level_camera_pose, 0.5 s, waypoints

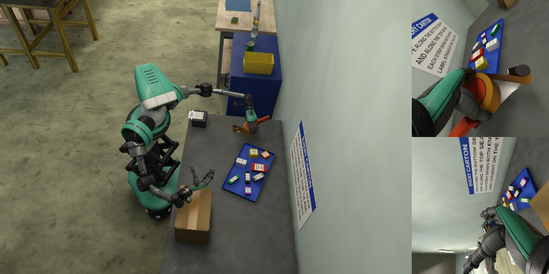R 31 1308 885, 21 -55 81, 88 46 8, 96, tips 17 -30 115, 21 100 125, 4 100 125, -12 101 122, -28 100 105. L 372 1580 1457, 11 99 -9, -14 10 98, 96, tips 15 4 124, 22 -112 118, 4 -112 123, -13 -109 120, -28 -108 100. Base. Camera 2457, 2 76 65, 100 -3 0
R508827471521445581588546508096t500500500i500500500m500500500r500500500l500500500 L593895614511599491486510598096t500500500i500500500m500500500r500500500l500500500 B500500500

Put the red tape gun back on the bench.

Rt500499500 L600905627503600497466503594086t495465500i501507503m500522503r501513503
